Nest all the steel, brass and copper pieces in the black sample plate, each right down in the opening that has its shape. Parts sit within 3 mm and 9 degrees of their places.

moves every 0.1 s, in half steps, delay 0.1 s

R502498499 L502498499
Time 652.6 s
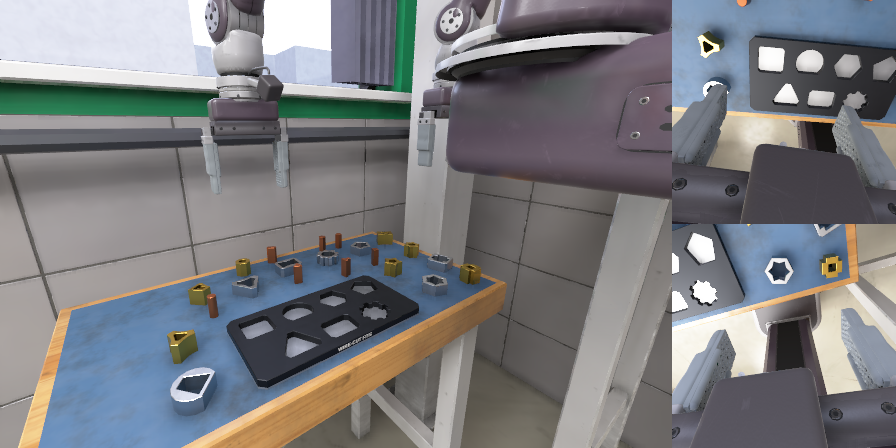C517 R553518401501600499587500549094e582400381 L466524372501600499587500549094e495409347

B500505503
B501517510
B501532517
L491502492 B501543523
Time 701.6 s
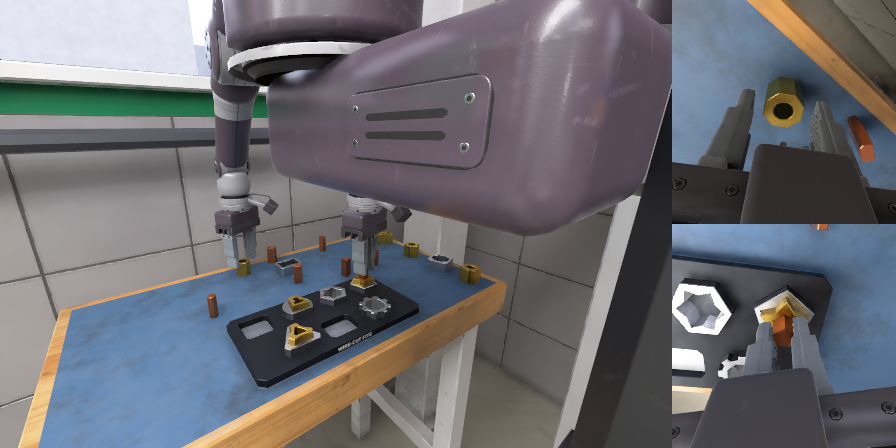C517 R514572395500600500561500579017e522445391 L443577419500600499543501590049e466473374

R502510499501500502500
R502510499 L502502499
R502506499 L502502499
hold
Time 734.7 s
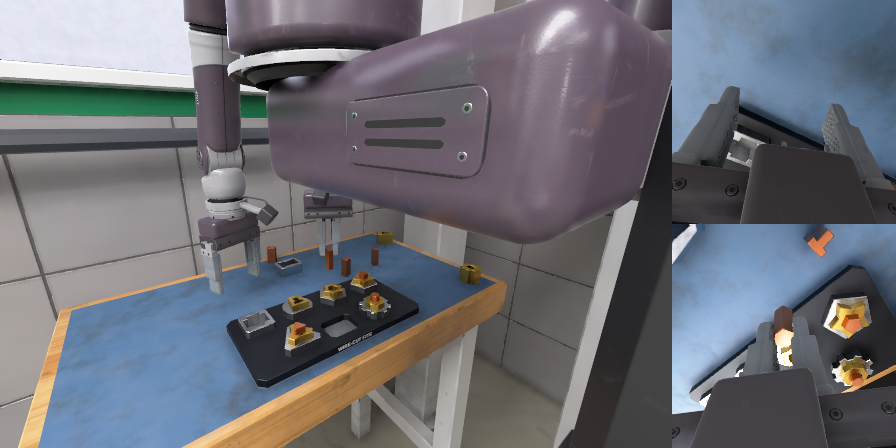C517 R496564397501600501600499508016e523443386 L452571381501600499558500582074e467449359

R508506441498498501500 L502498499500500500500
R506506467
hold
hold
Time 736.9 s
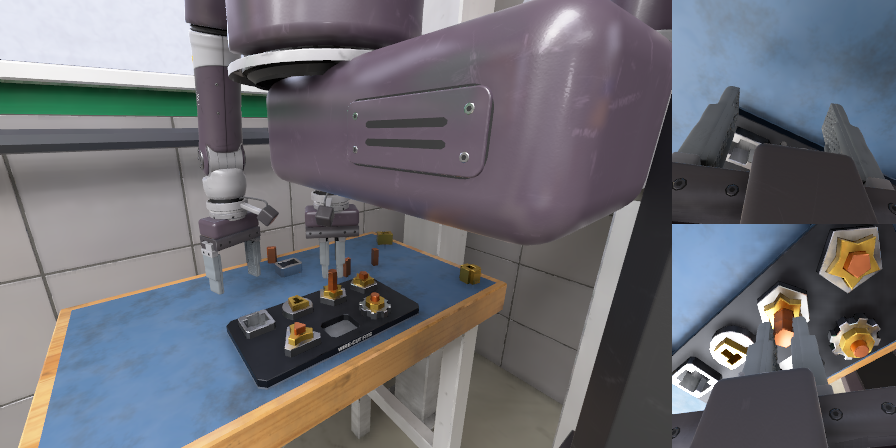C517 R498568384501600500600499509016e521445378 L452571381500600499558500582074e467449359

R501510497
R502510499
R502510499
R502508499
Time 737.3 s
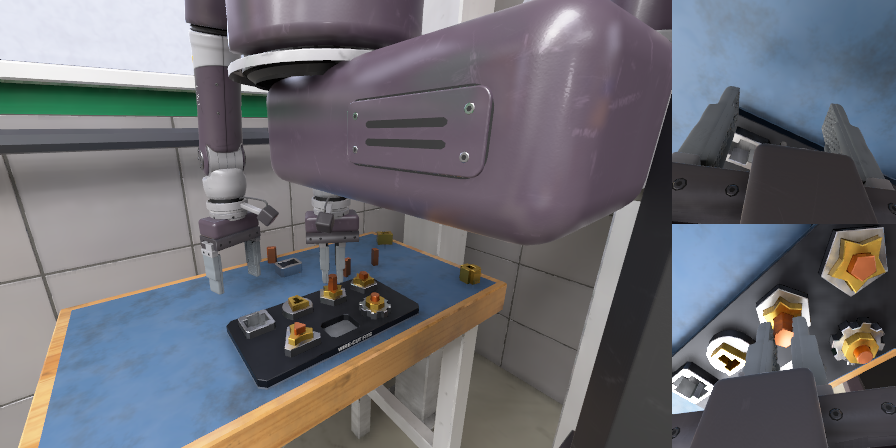C517 R498571384501600500600499509016e520447378 L452571381500600499558500582074e467449359

R502508499
R502510499
R502510499
R502508499
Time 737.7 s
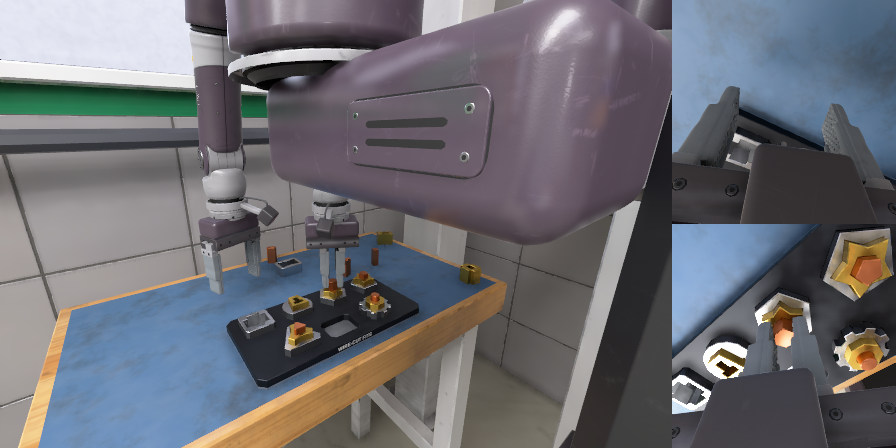C517 R498574384501600500600499509016e520450378 L452571381500600499558500582074e467449359

R504508499
hold
hold
R502500499500500500513
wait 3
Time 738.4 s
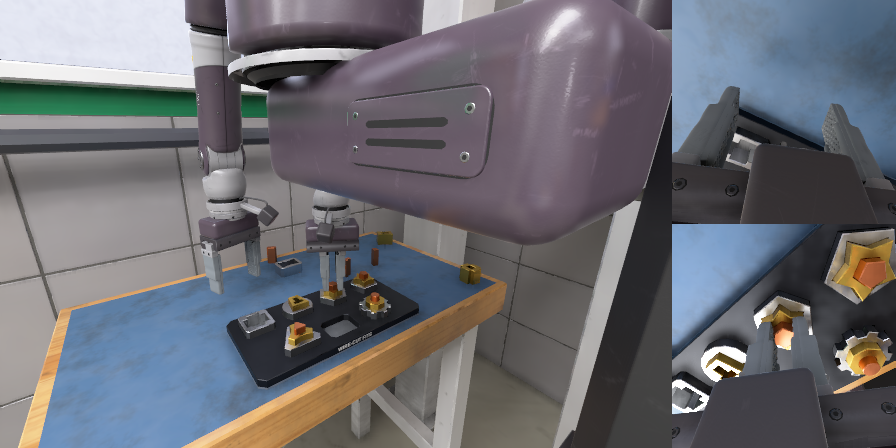C517 R498575384501600500600499509016e519451379 L452571381500600499558500582074e467449359

hold
hold
R502496499 L503498501
R504484505 L509496514500504500500
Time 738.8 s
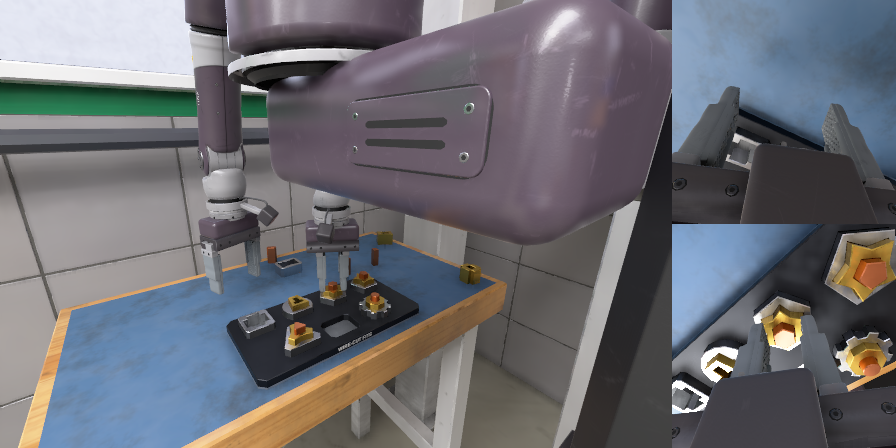C517 R498575384501600500600499509029e519451379 L452571381501600499558500582074e467449359

R509470516 L516492530500510500500
R523472543500502500500 L526492553500516500500
R535482575500506500530 L536494570500520500500
R543492591500510500500 L539496582500520500500
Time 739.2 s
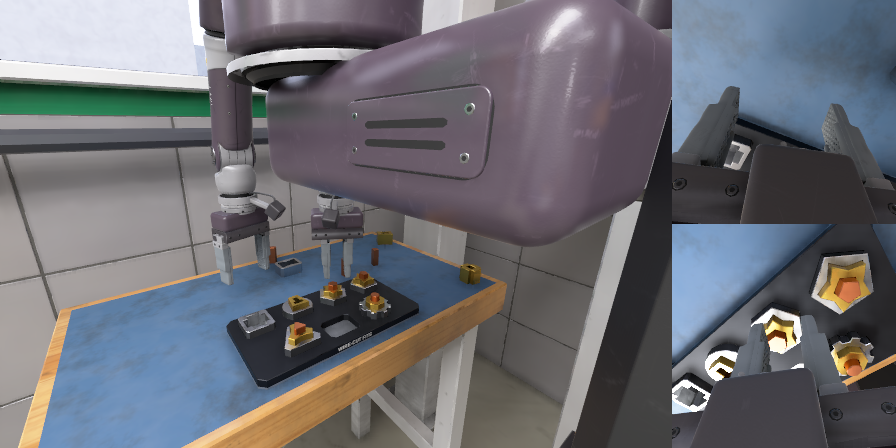C517 R501570390501600500600499508029e522447382 L456570390500600499565500576074e470449362

R546498594502510499500 L540498584502520499500
R544498595502510499500 L539500582502520499500
R544498595502508499500 L539502580502518499500
R546498594501508497500 L538510576502516499500
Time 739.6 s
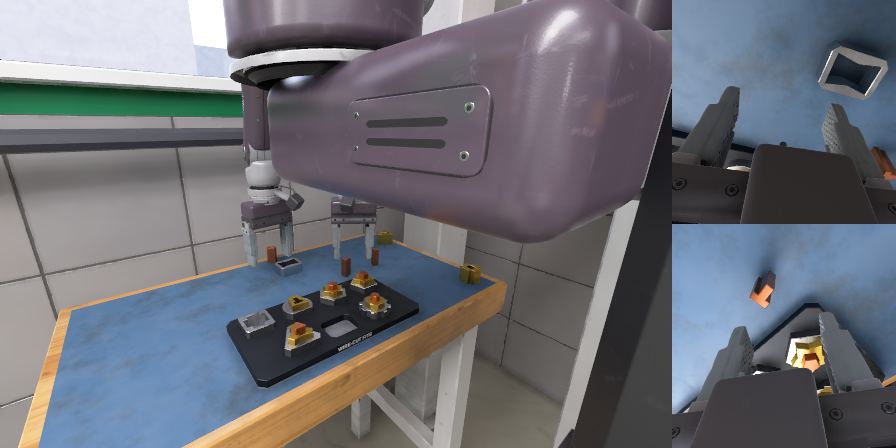C517 R510569411500600499600500501059e528446396 L464570408500600499575501566074e477454371

R544498595501506497500 L534520571502514499500
R544498595502504499500 L523526549502508499500
R544498595502504499500 L512526523502504499500
R543498593 L504516507
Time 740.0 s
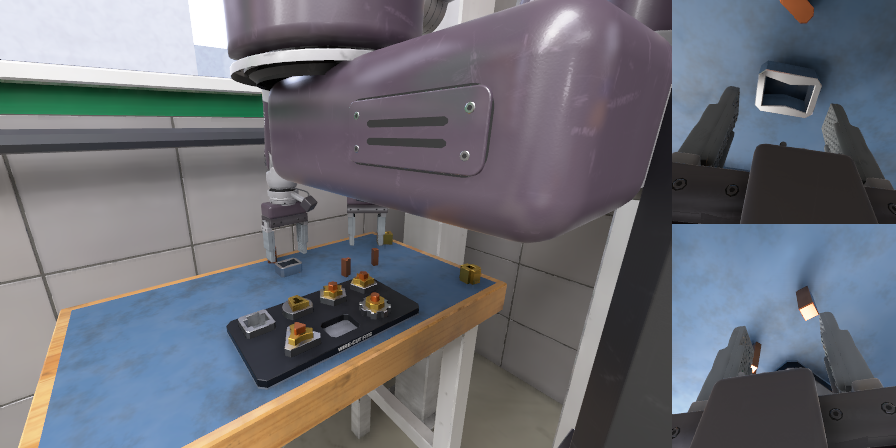C517 R519569431500600499600500497059e536447409 L470575421500600499581500559074e481463377

R543498593
R543498593502498499500
R544500595502496499500
R543504591502494499500
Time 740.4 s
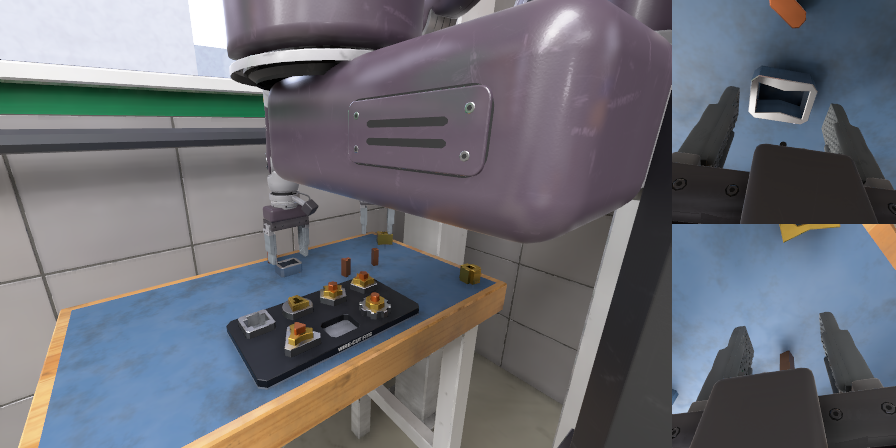C517 R528569452500600499600500497059e545451420 L470576422500600500581500559074e482466378

R539508586502494499500
R529512564502494499500
R517516539
R508512516502496499500
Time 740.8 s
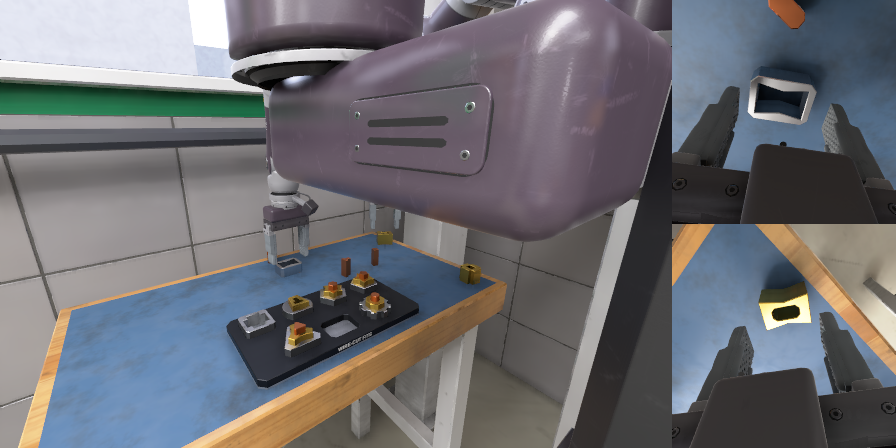C517 R535572468500600499600500501059e551458428 L470576422500600500581500559074e482466378

R501504504502498499500
R499498498
hold
hold
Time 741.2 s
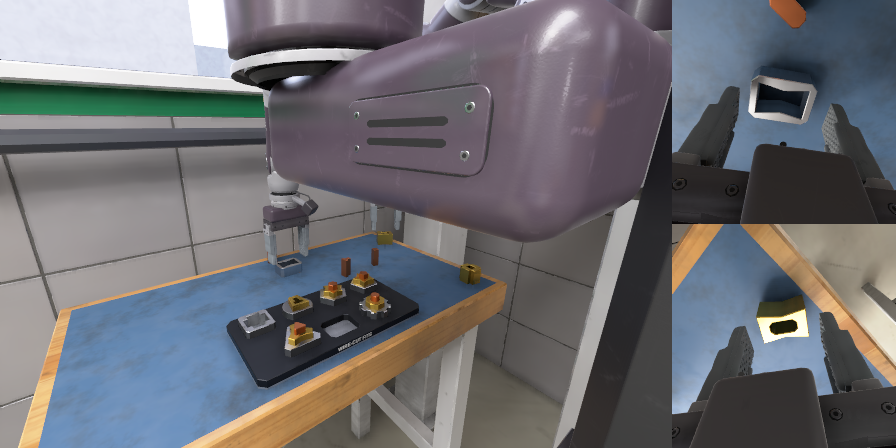C517 R536573469500600499600500502059e552461429 L470576422500600500581500559074e482466378

hold
hold
L497498497
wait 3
L501512497
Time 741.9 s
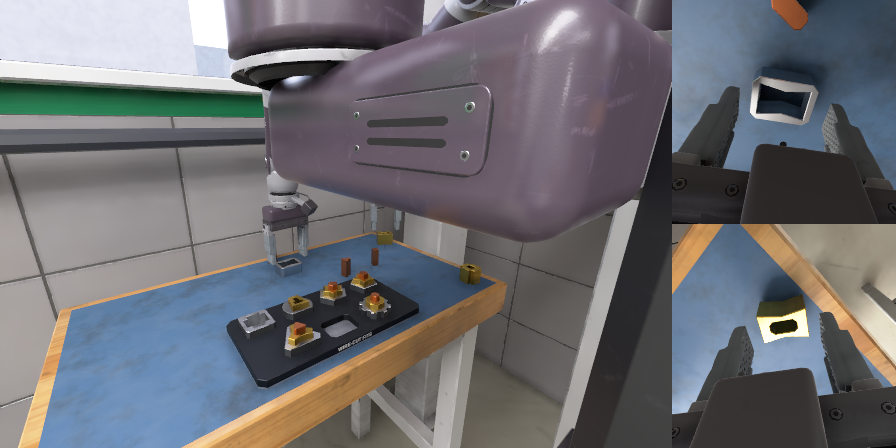C517 R536573469500600499600500502059e552461429 L470576422500600500581500559074e481466378

L501522496501500502500
L499522496
L499516498
L499508498
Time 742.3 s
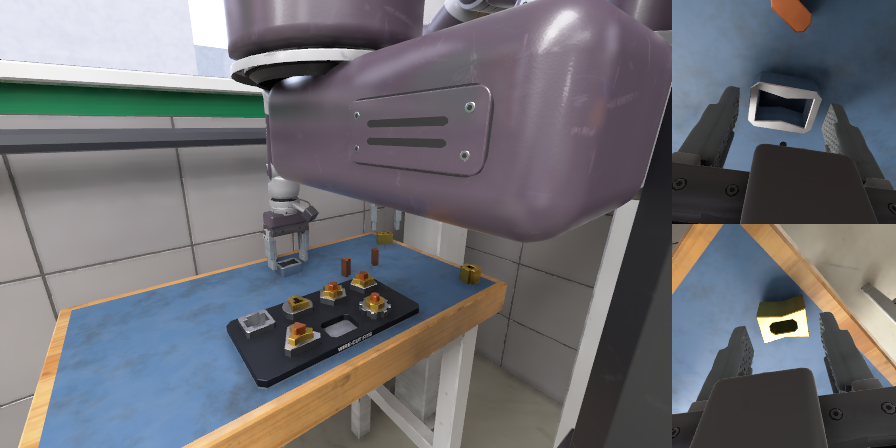C517 R536573469500600499600500502059e552461429 L470580421500600500581501559074e482469378

hold
hold
L501498496500500500492
L501500497
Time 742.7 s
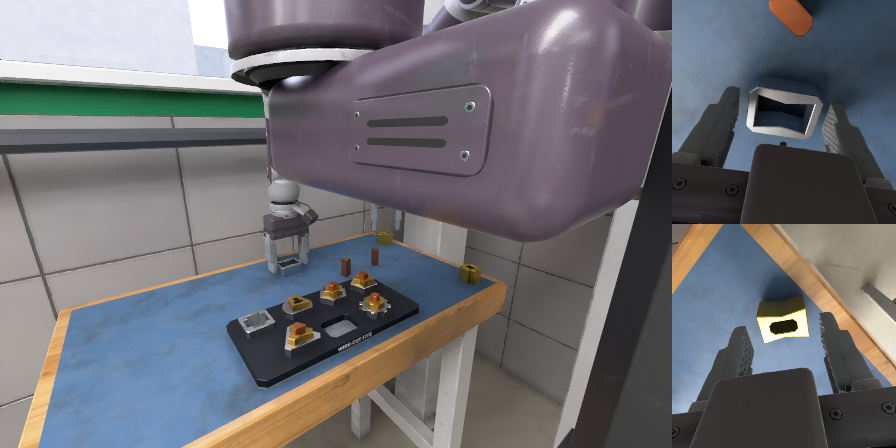C517 R536573469500600499600500502059e552461429 L470581422500600500581500559074e481470378

hold
hold
L499498496500500500460
L499498496500500500460
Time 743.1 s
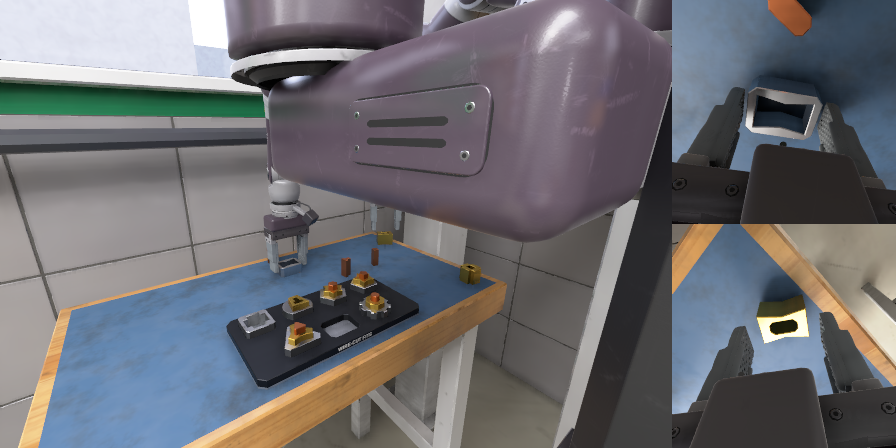C517 R536573469500600499600500502059e552461429 L470581422500600499581501559057e482471378

L499498498500500500490
L499498498500500500490
L499494498500500500490
L501476496
L504452488500498500500
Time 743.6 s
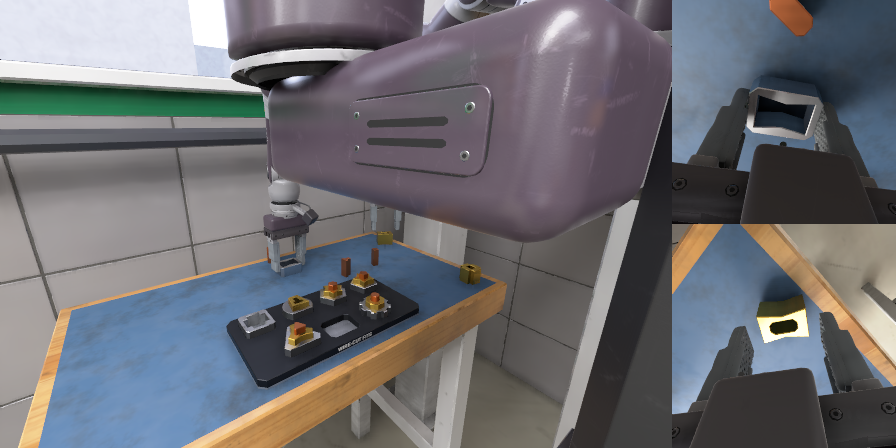C517 R536573469500600499600500502059e552461429 L470581421500600499581501559057e482471378

L518434465500494500500
L531432439500494500500
L542450417500496500500
L548476404499496498500
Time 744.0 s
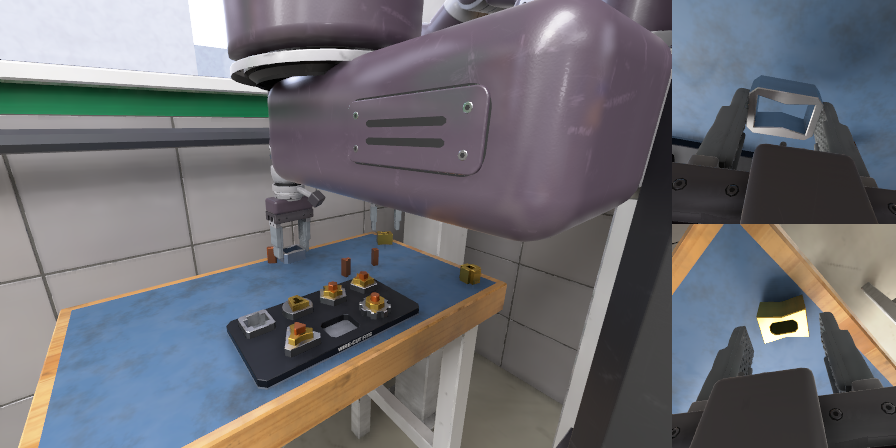C517 R536573469500600499600500502059e552461429 L475568413499600500579501561057e484456375

L549492400
L549496398e527474460
L550498397497500503500
L550498397498502507500
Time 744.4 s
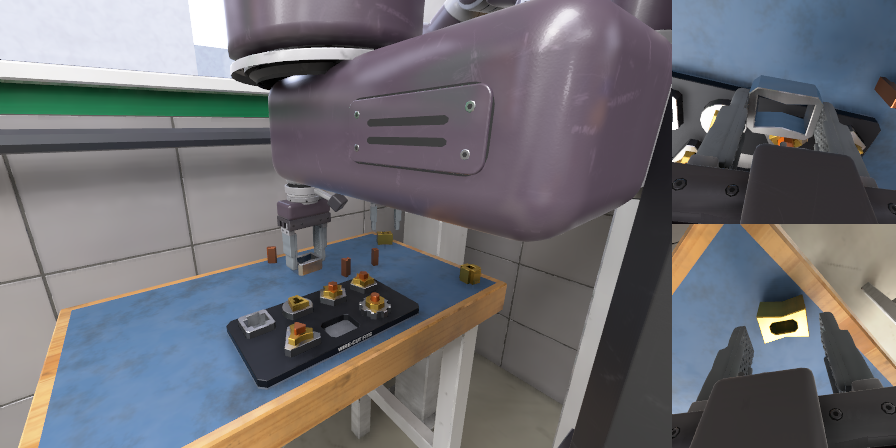C517 R536573469500600499600500502059e552461429 L485567391499600500578501563057e489445366

L551500399499504503500
L551504399499508496500
L547520407500510494500
L541536419500508494500
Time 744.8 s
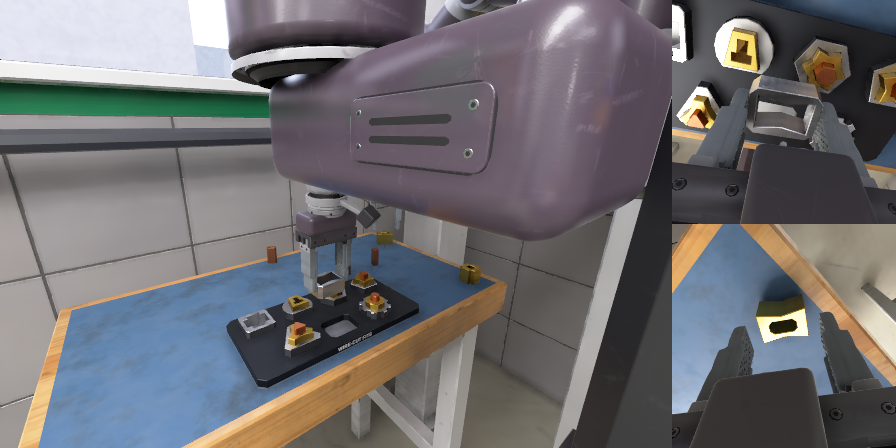C517 R536573469500600499600500502059e552461429 L496568370498600500581502559057e497442357

L525540448499504496500e516534511
L510534473
L503518489
hold
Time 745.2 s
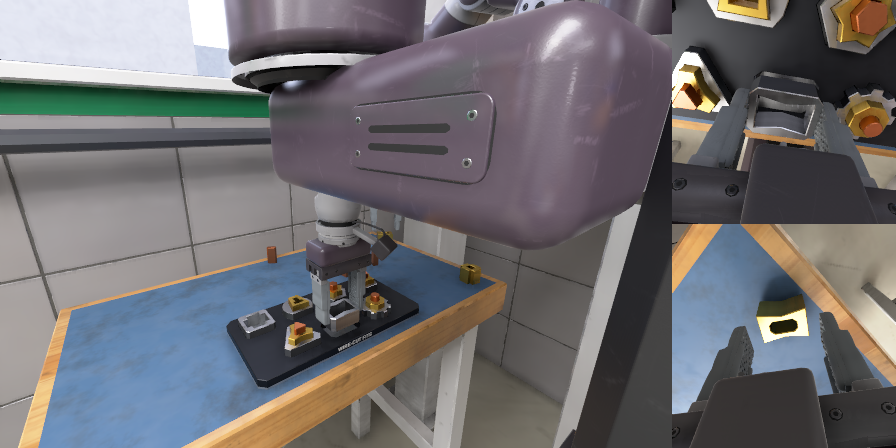C517 R536573469500600499600500502059e552461429 L501576361500600499582500557057e500448357

hold
L499498498
hold
R499500498 L500500500
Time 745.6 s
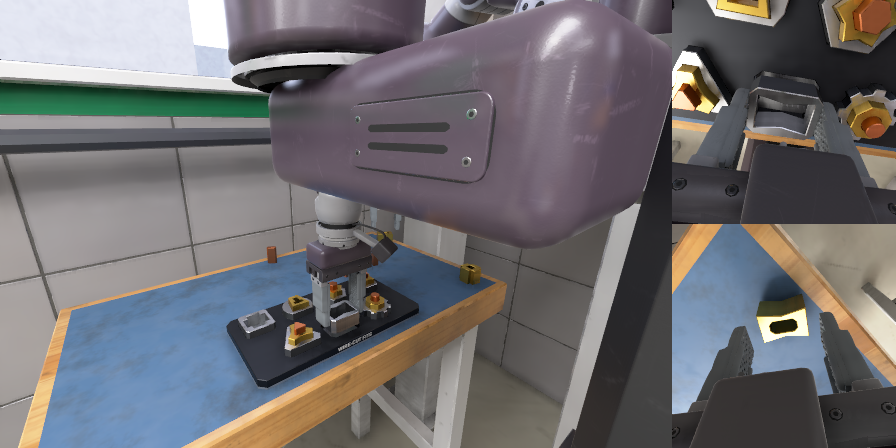C517 R536573469500600499600500502059e552461429 L501576361500600499582500557057e501449357

R499504496 L500502500498498501500e501506510
R501508496 L500506500e502508514
R501508497e500504500 L499508498e501510510
R501508497 L499508498
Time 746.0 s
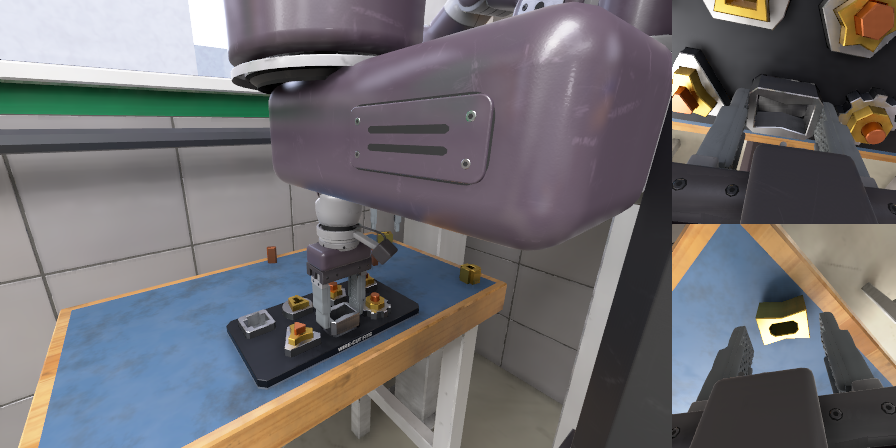C517 R536575469500600499600500502059e552462429 L501577361500600498582501557057e501450359

R499508498 L499508498
R497510499 L499510498
R499510498 L499508498e500510513
R501508497 L499506498
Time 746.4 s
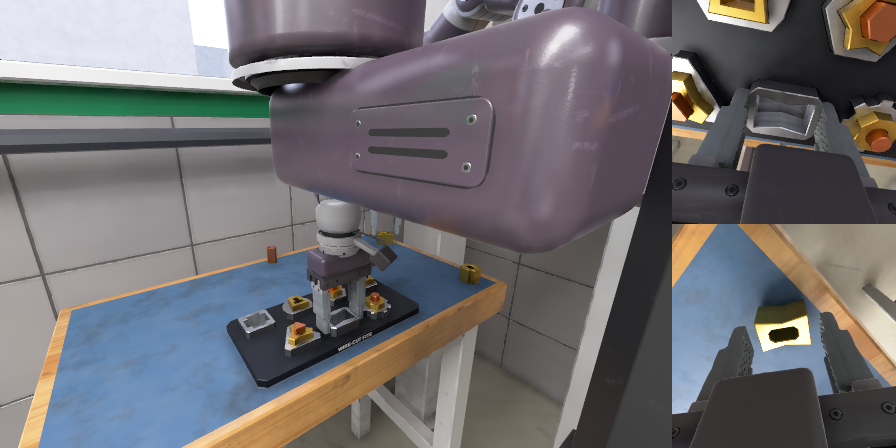C517 R536577469500600499600500502059e551464430 L501580361500600498582501557057e501452359

hold
hold
R499498496 L499500498
hold
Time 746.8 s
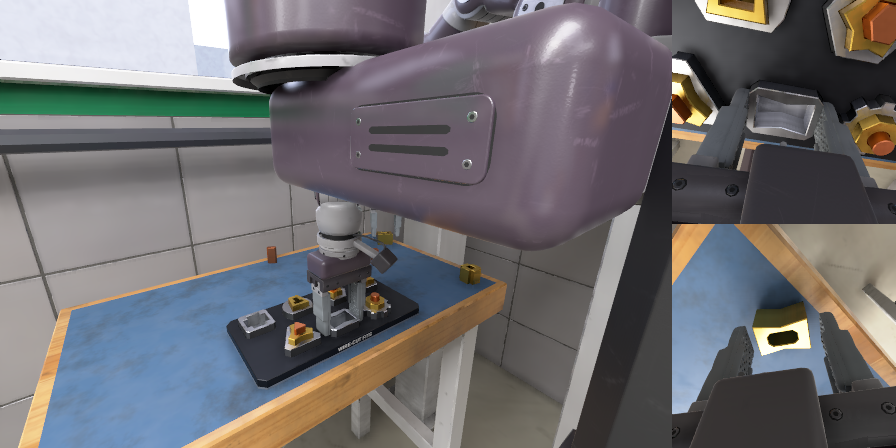C517 R536578469500600499600500502059e551465430 L501580361500600498582501557057e501453361

R499498498
L499498498
hold
hold
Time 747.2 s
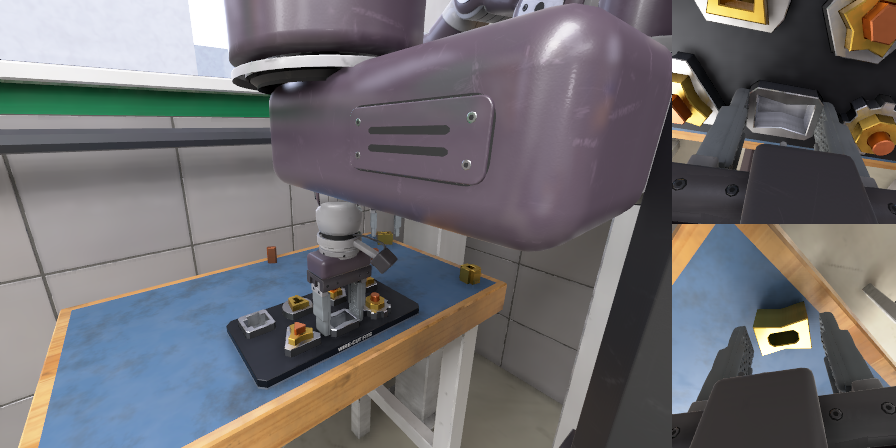C517 R536578469500600499600500502059e551465430 L501580361500600498582501557057e501453361

hold
hold
R499498498500500500460 L499498498500500500513
R499498498500500500460
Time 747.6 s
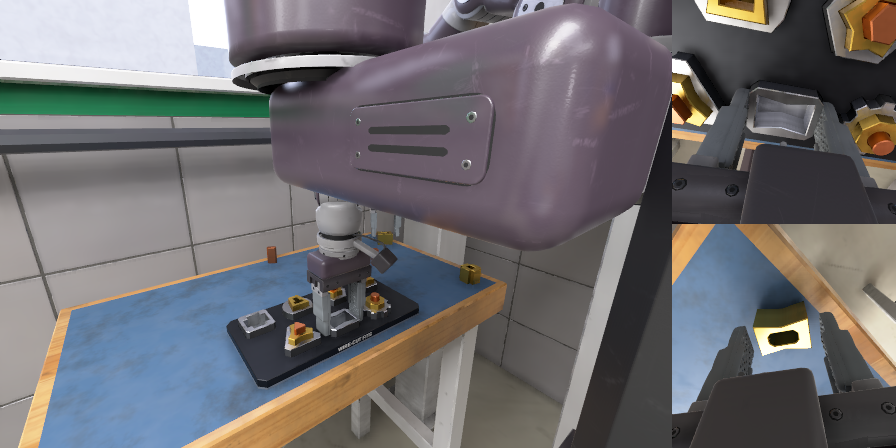C517 R536578469500600499600500502059e551465430 L501580361500600498582501557057e501453361

R499498498500500500460
R499498498500500500490
R499486496502502499490 L499490498
R498464494502504499490 L497470499501498504500
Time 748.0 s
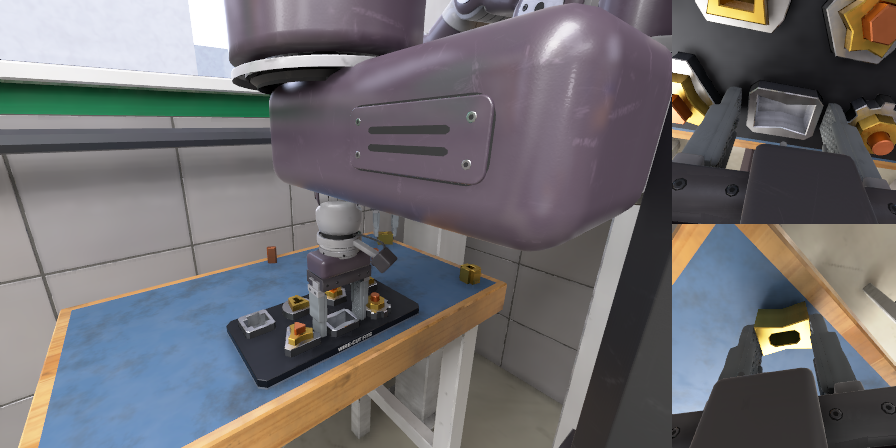C517 R536578469500600499600500502043e551465430 L501580361500600498582501557070e501453361

R493442479500504500500 L478456497501486504500
R486428450 L445452493501466502500
R475440424 L417462491501452502465
R468462408 L404480489501444502500
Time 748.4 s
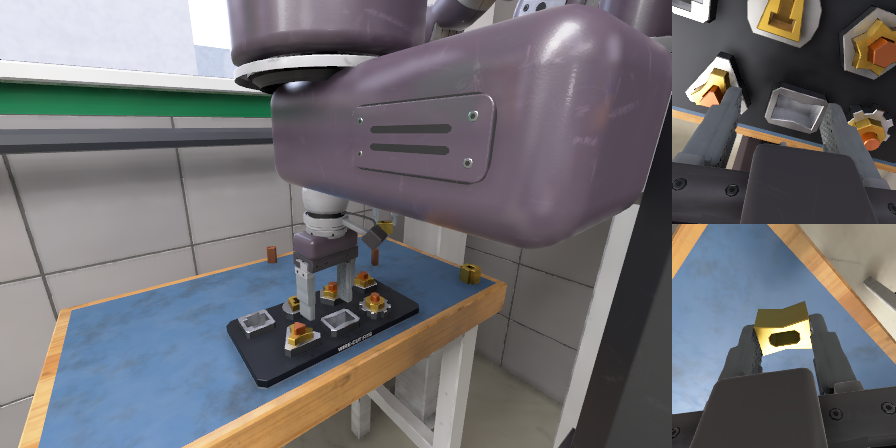C517 R534566462500600500600500500043e550454426 L493571362499600499571502570070e496445360

R467484399497496499500 L399494489501442502500
R468494397497492499500 L400498491500442500500
R468498397498490501500 L402500490500446500500
R468498395498490501500 L400500491503450501500
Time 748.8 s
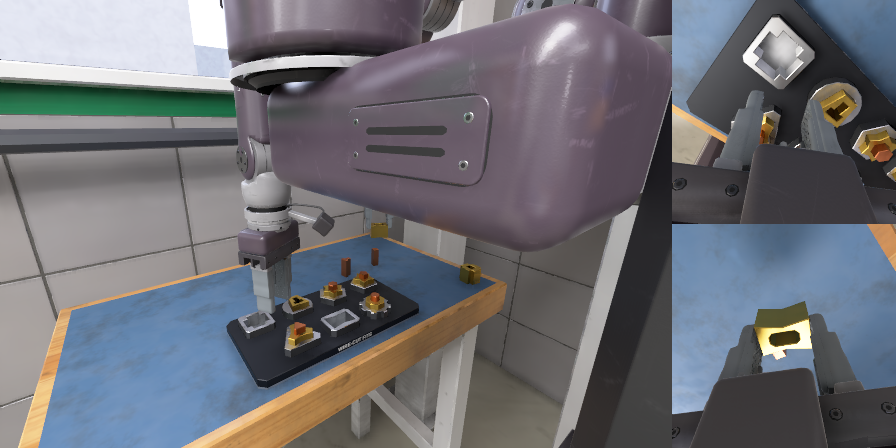C517 R527564441501600500600499503043e544444416 L472569360500600498536501593035e477442357

R467498393498488501500 L402502490502454499500
R467498393500484500500 L406502491502458499500
R466498395500480500500 L422504492503468501500
R466498397498478501500 L447506492499480503500
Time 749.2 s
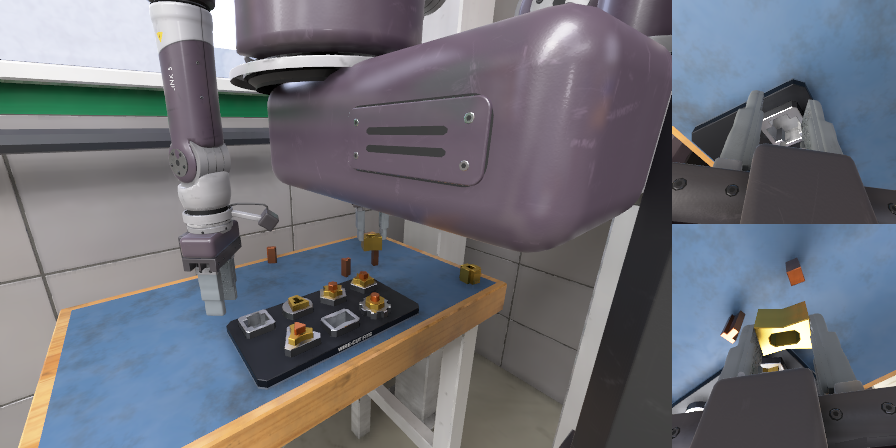C517 R520564419501600501599499514043e537440405 L451570359502600500505500600035e460443352

R468498397498478501500 L473504494499488503500
R468498397498476501500 L491502497
R470498396498474501500
R469498394498474501500
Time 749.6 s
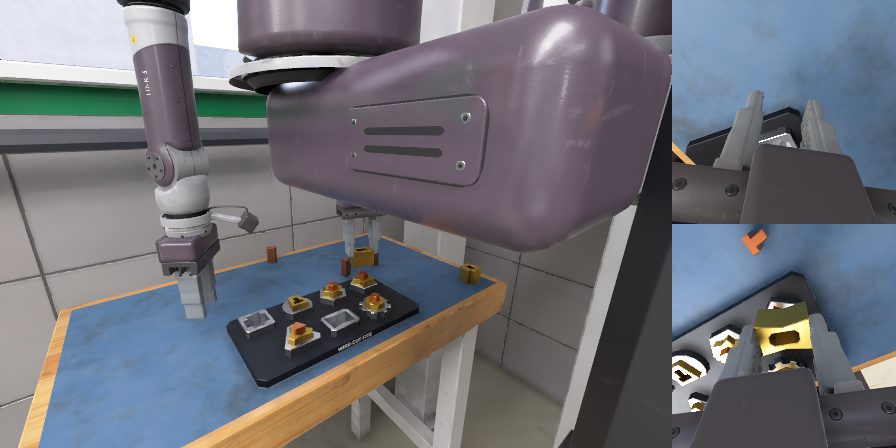C517 R513564397502600501595498530043e529439391 L445570359501600500497500600035e453444352

R468498395498472501500
R468500397498472501500
R469506399498474501500
R470514402498476501500
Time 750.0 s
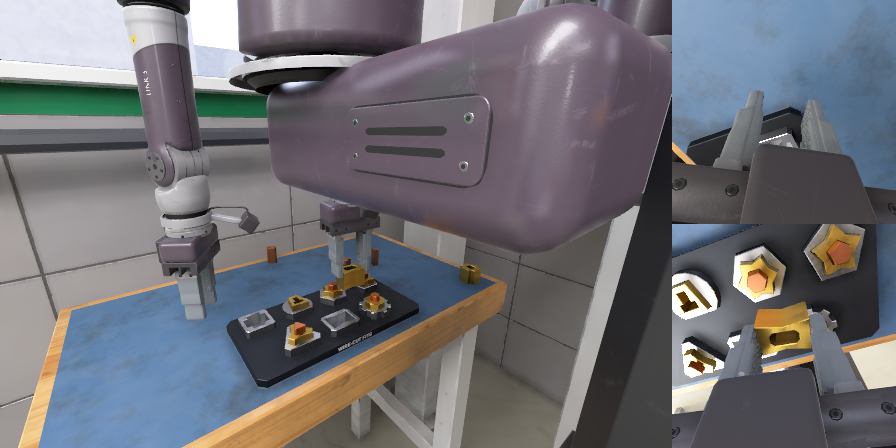C517 R506564375502600501587498549043e523438375 L446570358501600500498500600035e453444352

R478522425498484501500
R488526456498492501500
R496522480
hold
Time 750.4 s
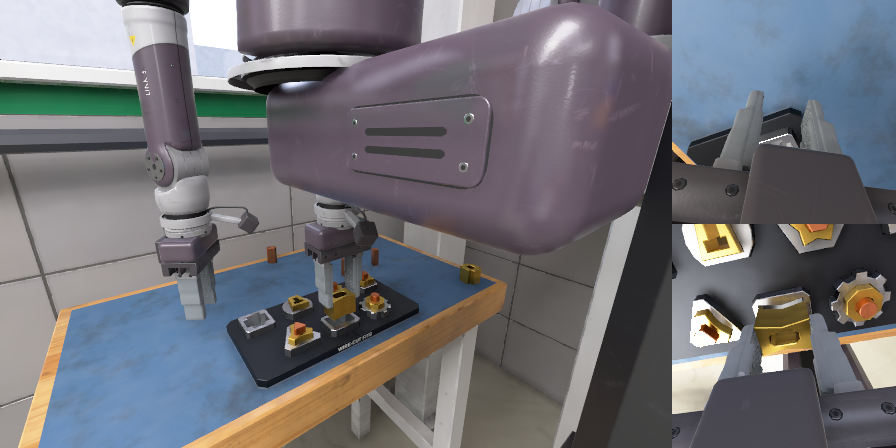C517 R501569362502600501582498557043e519444363 L445571358501600500498500600035e452444353

hold
hold
hold
hold
